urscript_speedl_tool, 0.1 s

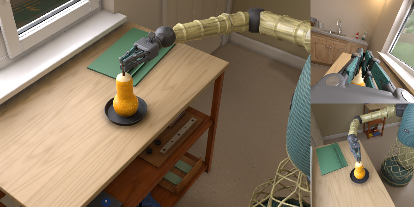R -108 952 1262, -65 0 -76, -76 1 65, 9. Camera 1195, 0 67 74, 100 0 0

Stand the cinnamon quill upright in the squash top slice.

speedl(in_tool([-0.032, 0.000, -0.007, 0.00, 0.00, 0.00]), a=5)
rq_move(255)
